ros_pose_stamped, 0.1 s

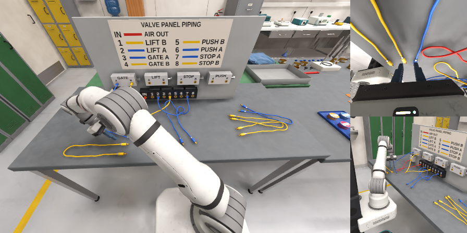R 409 428 60, -11 -52 -84, 98 -21 1, 28. Base. Head -3 46. Camera 4 145 597, 70 -4 -72, -6 -100 0
pose: {position: {x: 0.4091, y: 0.4278, z: 0.0599}, orientation: {x: 0.748, y: 0.602, z: -0.215, w: 0.178}}
gripper: {position: 0.0281}
base: {forward: 0.0000, left: 0.0000, turn_left: 0.000}
head: {pan: -0.060, tilt: 0.800}

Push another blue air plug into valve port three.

pose: {position: {x: 0.4242, y: 0.3956, z: 0.0527}, orientation: {x: 0.789, y: 0.550, z: -0.224, w: 0.159}}
base: {forward: 0.0001, left: 0.0000, turn_left: 0.000}
